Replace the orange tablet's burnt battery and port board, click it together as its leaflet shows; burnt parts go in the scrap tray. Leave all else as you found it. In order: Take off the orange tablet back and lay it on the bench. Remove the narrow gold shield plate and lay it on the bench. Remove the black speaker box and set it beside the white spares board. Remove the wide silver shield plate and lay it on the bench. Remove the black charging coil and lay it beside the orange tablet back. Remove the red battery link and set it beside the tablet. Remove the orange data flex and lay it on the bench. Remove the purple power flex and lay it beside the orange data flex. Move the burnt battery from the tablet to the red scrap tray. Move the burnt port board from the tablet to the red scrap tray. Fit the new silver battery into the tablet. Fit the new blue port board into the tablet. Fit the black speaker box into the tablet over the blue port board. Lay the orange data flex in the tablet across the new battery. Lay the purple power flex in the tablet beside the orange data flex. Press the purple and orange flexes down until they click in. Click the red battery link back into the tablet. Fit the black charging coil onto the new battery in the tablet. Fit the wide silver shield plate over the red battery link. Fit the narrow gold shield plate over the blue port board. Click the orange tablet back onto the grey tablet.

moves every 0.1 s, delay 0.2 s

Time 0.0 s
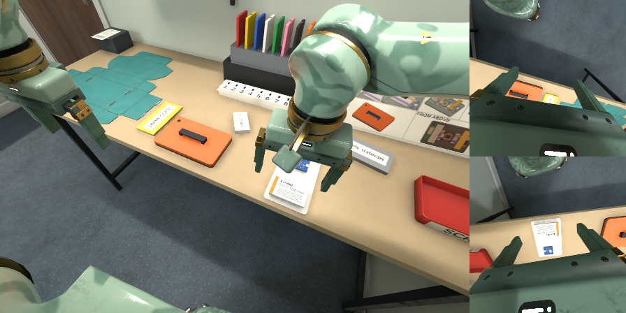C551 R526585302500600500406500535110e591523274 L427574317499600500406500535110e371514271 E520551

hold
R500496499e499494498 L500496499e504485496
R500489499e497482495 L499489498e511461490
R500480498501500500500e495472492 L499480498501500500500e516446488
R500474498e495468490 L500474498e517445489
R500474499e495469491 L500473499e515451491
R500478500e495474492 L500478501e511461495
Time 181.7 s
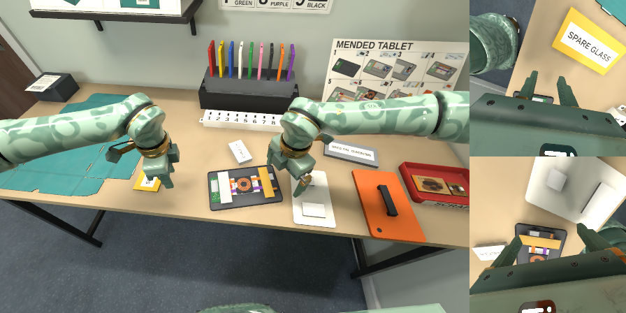C552 R536628327500600501555501417110e598552302 L454624324500600500487500599039e393559288 E496552

R537499492499463499500
R537499493499463499500e524486481
R537499493500463499500
R537499493500463499500
R538499493500463499500
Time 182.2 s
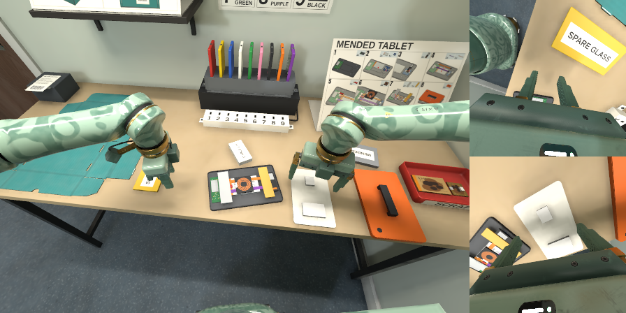C552 R558627322500600501598501478110e615544289 L454624324500600500487500599039e393559288 E496552

R538500493500463499500
R537500492499463499500
R536499492499463499500
R537499493500463499500
R537499493500463499500
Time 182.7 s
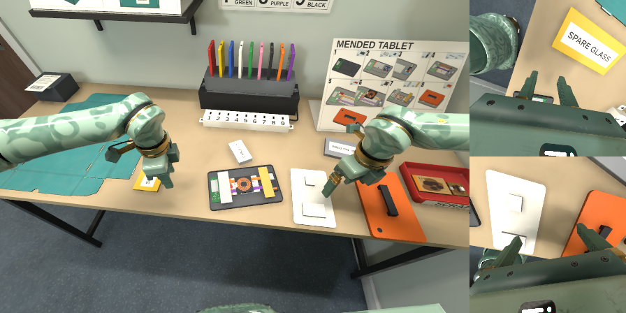C552 R578627318499600500589500546110e626541274 L454624324500600500487500599039e393559288 E496552

R537499492499463499500e514508470
R537499492499463499500e513507470
R538500492500463499500
R533499494500467499500
R526499495500474499500
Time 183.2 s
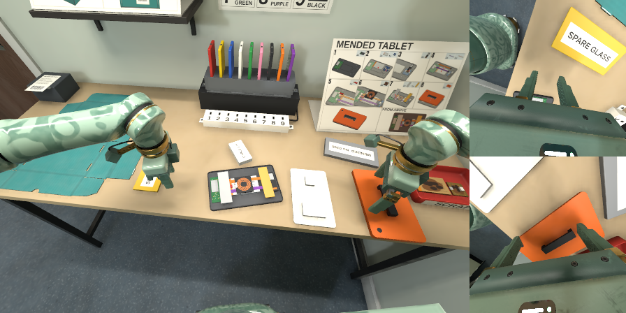C551 R598627314499600501538500592110e634544258 L454624324500600500487500599039e393559288 E496552

R516499497500483499500
hold
hold
R500500499
R500500499
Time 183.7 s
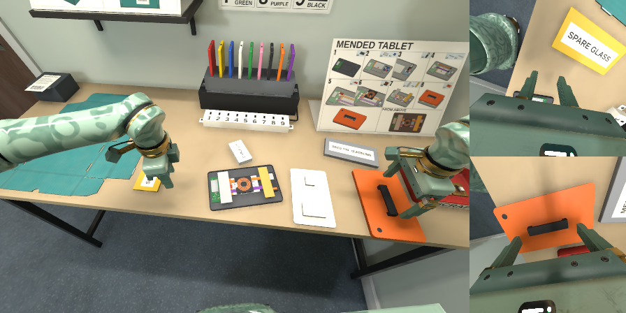C552 R605627313500600501512499599110e635544253 L454624324500600500487500599039e393559288 E496552

hold
hold
R499510499499500500500
R498520499499499500500
R498522499
R500517499
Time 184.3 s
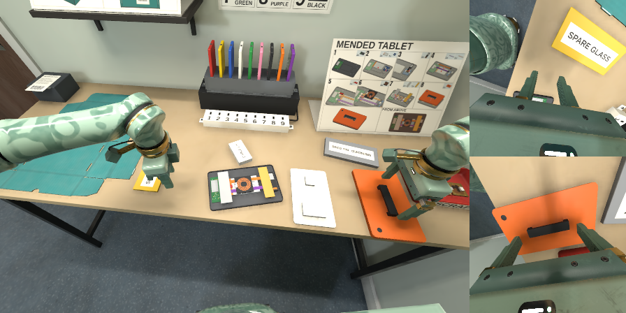C551 R605631312500600500512500599110e634545256 L454624324500600500487500599039e393559288 E496552

R500509499
hold
hold
R500500500500500501460
R500500500500500501460
R500499500500500500460
